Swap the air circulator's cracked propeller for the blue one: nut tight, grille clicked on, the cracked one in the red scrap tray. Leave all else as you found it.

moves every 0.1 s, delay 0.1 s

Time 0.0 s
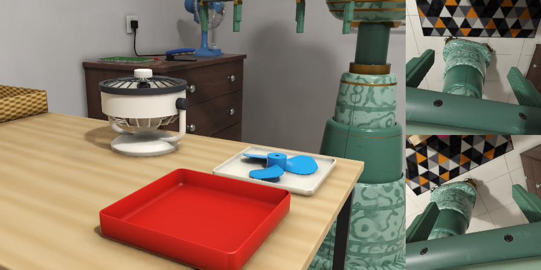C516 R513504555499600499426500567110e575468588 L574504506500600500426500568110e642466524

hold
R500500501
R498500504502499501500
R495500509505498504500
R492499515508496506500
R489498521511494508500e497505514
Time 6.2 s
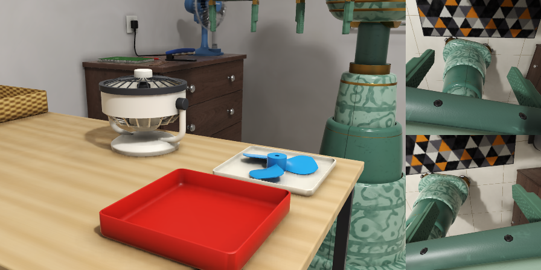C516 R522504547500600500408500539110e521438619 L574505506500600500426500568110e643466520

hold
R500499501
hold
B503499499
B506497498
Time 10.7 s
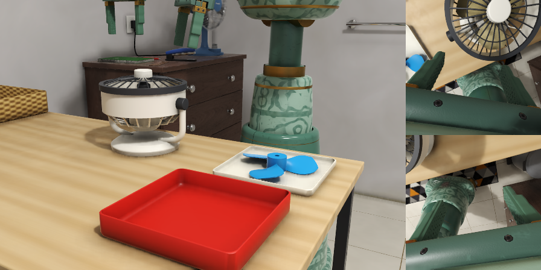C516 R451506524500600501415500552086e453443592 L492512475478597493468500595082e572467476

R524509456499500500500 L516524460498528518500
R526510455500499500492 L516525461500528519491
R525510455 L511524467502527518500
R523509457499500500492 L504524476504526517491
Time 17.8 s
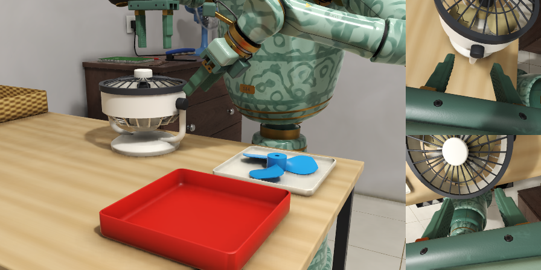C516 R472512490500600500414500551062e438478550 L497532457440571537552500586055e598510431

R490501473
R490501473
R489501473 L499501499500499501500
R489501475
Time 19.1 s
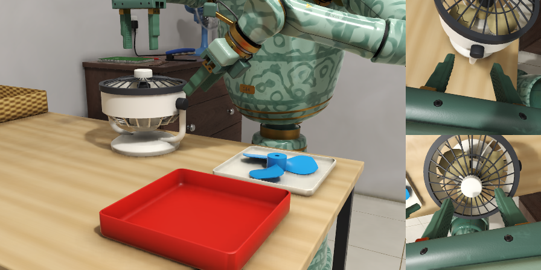C516 R467512475500600500414500551062e446478540 L497532457439570536551500586055e598510431

hold
R499501497
hold
R499508497 L495507502500499500500
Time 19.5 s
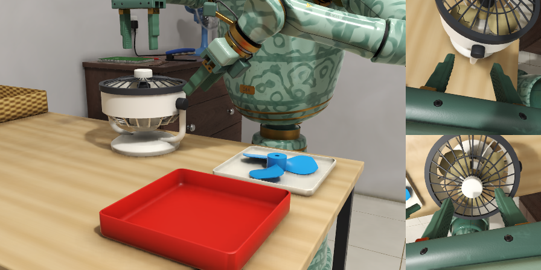C516 R467512475500600500414500551062e446478539 L497532456439571536551500586055e598510431

R500519498 L491516508500496500500
R501526498 L488522512500495500500
R501527498 L487521511500496500500
R500523497 L488518508
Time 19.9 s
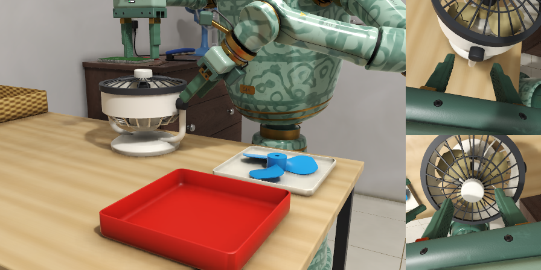C516 R467518475500600500414500551062e447483540 L494537460438570534548500588055e596514433

R499518497 L489514505
R499513497 L491510503500499500500
R499508498e497501504 L494507500
R499504498
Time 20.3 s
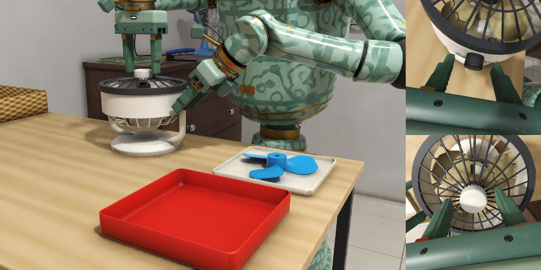C516 R467525475500600500414500551062e447488540 L490543463437571533546500589055e593518435

R498502497 L498503499
hold
hold
R499501497500500500466 L499501498500500500460
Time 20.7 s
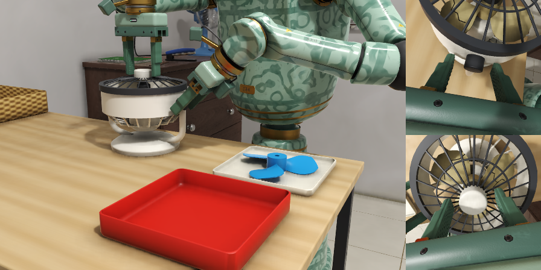C516 R467526475500600500414500551062e447489540 L490544463437571532546500589055e592519435

hold
hold
hold
hold
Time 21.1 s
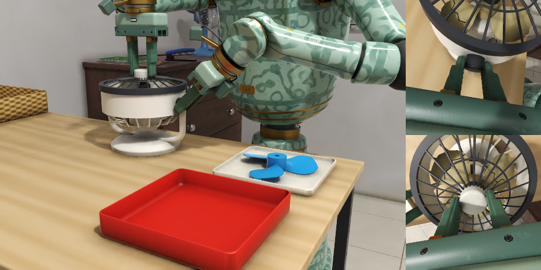C516 R468526475500600500414500551037e447489540 L490543463437570532546500589025e592519435

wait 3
R498499497 L498503498
R498497497
R496494498 L499504498
R493491500
R491488501 L500505498
R489486502
L502507495
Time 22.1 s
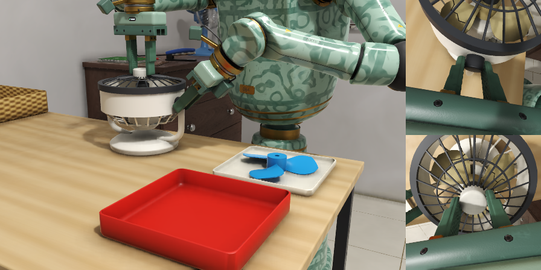C516 R467525475500600501414500551037e447488541 L489543464436569533546501589025e592519435

R496499498 L500505496
hold
hold
R495490499 L499503496
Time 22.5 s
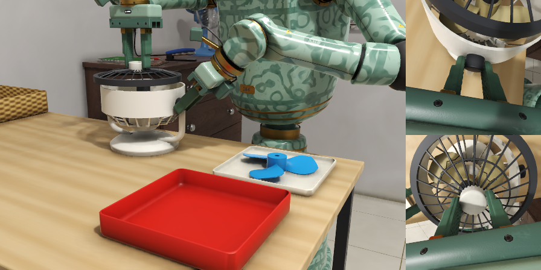C516 R464522476500600500414500551037e445486542 L490544464436570533547500589025e593519435

R490480502 L499501497
R476483510
R463494519e478491529
R455499524e477497534
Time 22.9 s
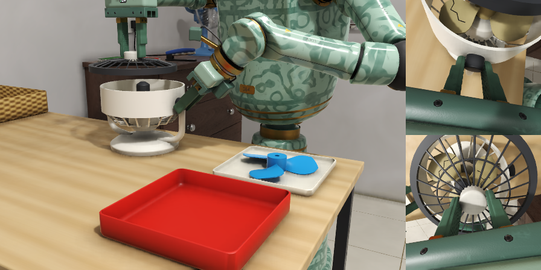C516 R460516479500600500414500551037e442482545 L490543464437570533547500589025e592519435

R453501525e478497536
R452501524e480495536
R452501524e482496536
R452501524e485497535
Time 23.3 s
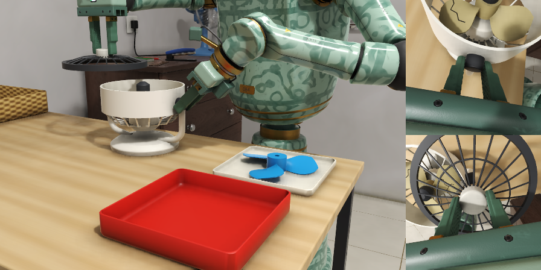C516 R441515490500600500414500551037e435484557 L490543464437570533547501588025e592519435

R453502524
R456506522
R463514518500500501500
R473527512
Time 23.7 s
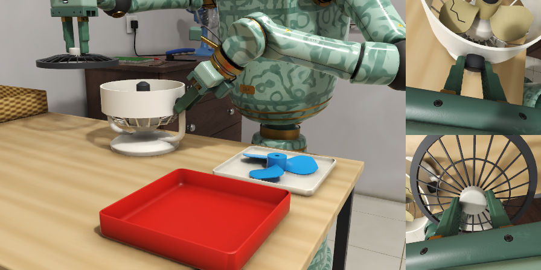C516 R422516501501600500414501551037e431485566 L490543464437570533547501588025e592519435

R482537506e499523519
R490547501e503530515
R495553498
R497555496
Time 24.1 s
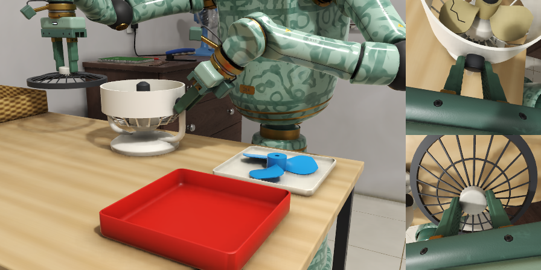C516 R415530506500600500414500551037e433496570 L490543464437571533547501588025e592519435

R498555497
R498548497
R498541497
R497529496
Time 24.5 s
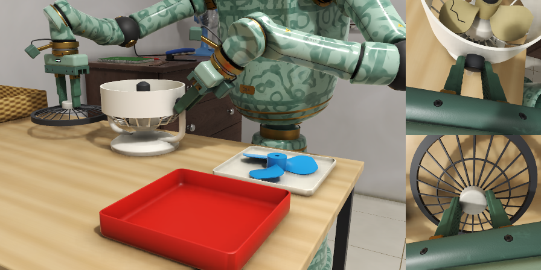C516 R415552506500600500414500551037e437508570 L490543464437571533547501588025e592519435

R497520497
R497511497
hold
hold
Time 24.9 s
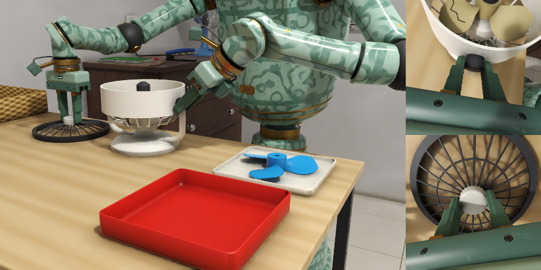C516 R415560506500600500414500551037e439512570 L490543463437571533547501588025e592519435

hold
hold
R498503497500500500519
hold
hold
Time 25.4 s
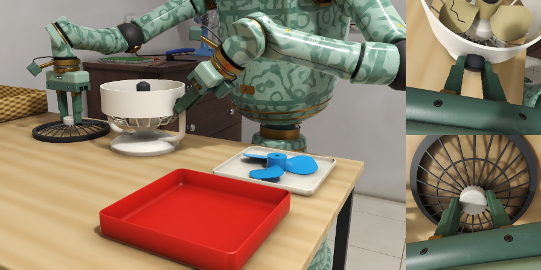C516 R415560506500600500414500551052e439512570 L490543463437571533547501588025e592519435

hold
R497491497500504500500
R498471496500511500500
R504457493500515500497
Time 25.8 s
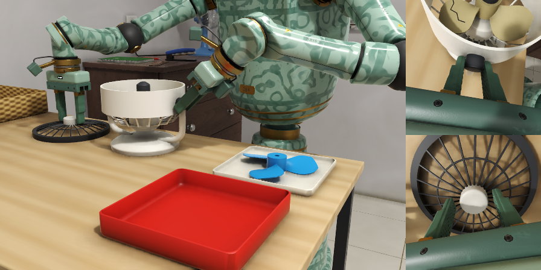C516 R415559506500600500415500553056e439512570 L490543463437571533547501588025e592519435

R513456488501516500500
R521458484501517500497
R526460481500517499500
R529463479500517499500e491468495
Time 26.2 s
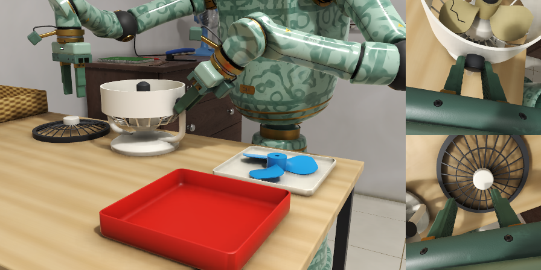C516 R421540502499600500429499571052e435502568 L490543463437571533547501588025e592519435

R531466478501517499500e494467491
R533472477501517500497
R535480475500517500500
R538489473499517499500
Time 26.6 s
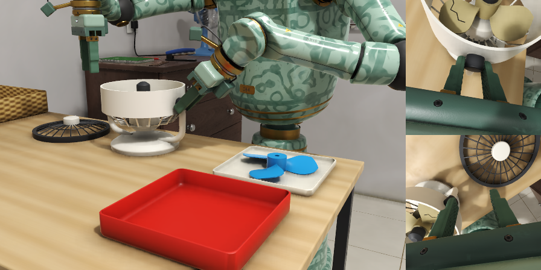C516 R435525494499600500449499586049e434490561 L490543463437571533547501588025e592519435

R541497471499517499500e506482482
R543502470500516499500e510486477
R544503470500516500500e513487475
R540503472500513500497
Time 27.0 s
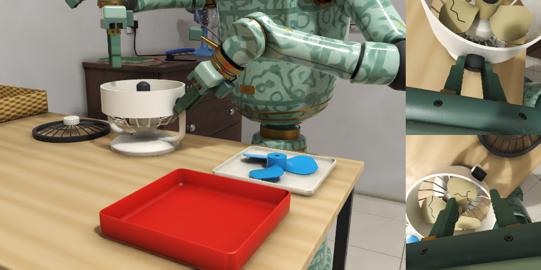C516 R452522484500600500471500596049e439485550 L490543463437571533547501588025e592519435

R533502476499507500500
R521502483
R509501491499501499500
R501501496
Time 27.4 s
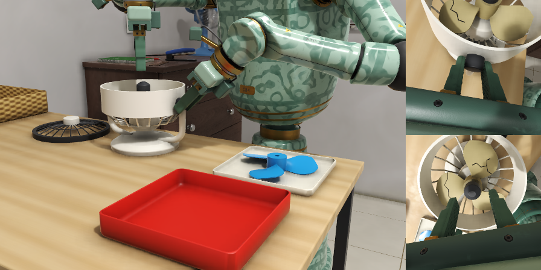C516 R467523475499600500483500599046e445482541 L490543463437571533547501588025e592519435

hold
R499502497500499500500
hold
hold
